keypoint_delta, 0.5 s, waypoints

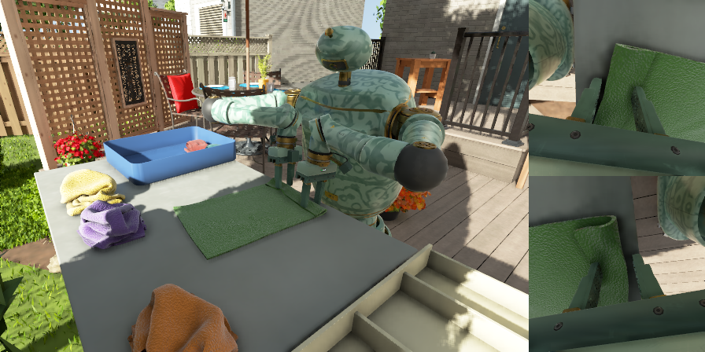R 68 411 909, -2 99 -16, 76 12 64, 40. L 138 412 784, -10 99 -3, -82 -10 -56, 40. Base. Camera 1232, 0 39 92, 100 -1 0

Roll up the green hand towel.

R498503497508502508492499496 L499503499507502505490500494 B500500500
